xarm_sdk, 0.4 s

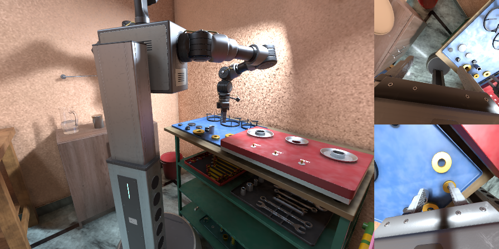R 408 -309 126, 0 0 -100, -94 -35 0, 58. L 585 186 392, 0 0 -100, 0 -100 0, 110. Base. Camera -677 -492 436, 89 36 -30, 37 -93 -2
right.set_servo_cartesian([408.4, -309.4, 125.6, 179.9, 0.1, -69.8])
right.set_gripper_position(446)
left.set_servo_cartesian([584.6, 186.5, 392.2, -180.0, 0.0, 0.0])
left.set_gripper_position(850)
base.move(0.0, 0.0, 0.0)

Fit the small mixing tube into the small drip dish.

right.set_servo_cartesian([447.9, -226.8, 111.5, 179.9, 0.0, -69.0])
left.set_servo_cartesian([584.1, 186.7, 392.1, -180.0, 0.0, 0.0])
